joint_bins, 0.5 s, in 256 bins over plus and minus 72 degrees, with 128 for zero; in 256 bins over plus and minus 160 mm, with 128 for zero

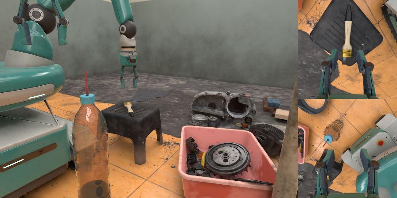R joints -33 33 104 -20 57 91, 423 -2 492, 0 0 -100, -70 -71 0, 58. L joints 47 23 130 -48 18 -45, 282 440 307, 0 0 -100, -67 -74 0, 42. Torso joints 48. Camera 851 -244 487, -54 80 -27, 83 56 1

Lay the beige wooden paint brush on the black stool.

done
